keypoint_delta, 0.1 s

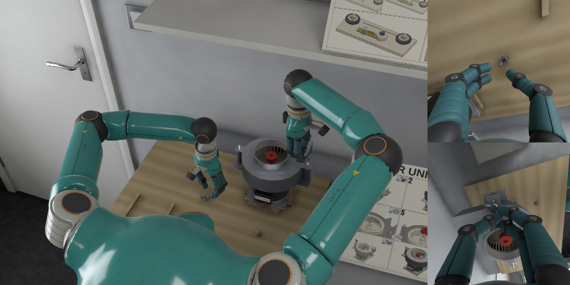R 173 997 961, 6 100 -7, -57 -2 -82, 0, tips 0 -2 144, 12 5 145, -12 -4 143. L -84 1144 983, 0 100 0, -74 0 67, 24, tips 0 22 146, 12 -20 147, -12 -20 147. Base. Camera 1207, -4 70 72, 100 6 0

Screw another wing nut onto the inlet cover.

R502501495506500507501500500t500517491i500476485m500489493 L500500500504499497497499503t500500499i500500499m500500499 B500500500
